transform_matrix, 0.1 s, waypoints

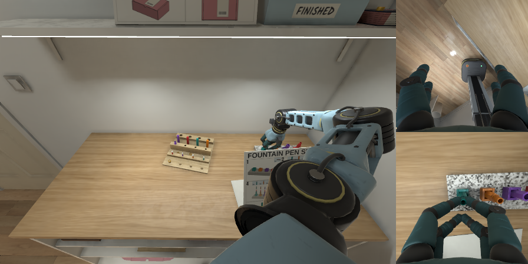R 232 -723 90, 10 -12 -99, -73 -68 0, 3, tips 19 -8 130, 19 12 131, -19 4 130, -19 -6 130. L 508 217 386, 0 0 -100, 0 -100 0, 112, tips 19 66 131, 19 -66 131, -19 -66 131, -19 66 131. Base. Head -46 41. Camera 110 -57 683, 52 -54 -66, -72 -70 0
right matrix: 0.673 -0.732 0.105 0.232 -0.723 -0.681 -0.115 -0.723 0.156 0.002 -0.988 0.090; gripper: 0.003; thumb: 0.019 -0.008 0.130; index: 0.019 0.012 0.131; middle: -0.019 0.004 0.130; ring: -0.019 -0.006 0.130
left matrix: 1.000 0.000 -0.001 0.508 0.000 -1.000 -0.002 0.217 -0.001 0.002 -1.000 0.386; gripper: 0.112; thumb: 0.019 0.066 0.131; index: 0.019 -0.066 0.131; middle: -0.019 -0.066 0.131; ring: -0.019 0.066 0.131
base: 0.000 0.000 0.000
head: -0.799 0.721

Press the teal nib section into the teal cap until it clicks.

right matrix: 0.675 -0.731 0.099 0.232 -0.724 -0.682 -0.105 -0.721 0.144 -0.001 -0.990 0.079; gripper: 0.000; thumb: 0.019 0.011 0.120; index: 0.019 -0.019 0.112; middle: -0.019 -0.023 0.111; ring: -0.019 0.022 0.111
left matrix: 1.000 0.000 -0.001 0.509 0.000 -1.000 0.000 0.216 -0.001 0.000 -1.000 0.386
head: -0.781 0.719
